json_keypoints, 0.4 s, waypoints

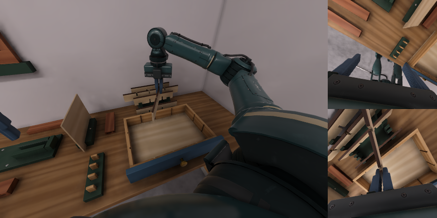R 467 -324 187, 1 0 -100, -70 -71 0, 5. L 387 149 271, 0 0 -100, 0 -100 0, 110. Base. Camera 97 -54 438, 61 -49 -62, -63 -78 0
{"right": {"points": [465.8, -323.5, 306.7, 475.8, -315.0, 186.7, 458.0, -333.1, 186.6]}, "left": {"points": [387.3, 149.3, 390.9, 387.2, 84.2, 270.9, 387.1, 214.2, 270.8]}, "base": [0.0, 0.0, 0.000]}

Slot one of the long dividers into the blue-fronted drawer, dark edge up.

{"right": {"points": [402.5, -299.7, 306.3, 402.3, -289.7, 186.3, 403.8, -309.6, 186.3]}, "left": {"points": [386.9, 149.1, 391.1, 386.9, 84.1, 271.1, 386.9, 214.1, 271.1]}, "base": [-0.1, 0.1, 0.000]}
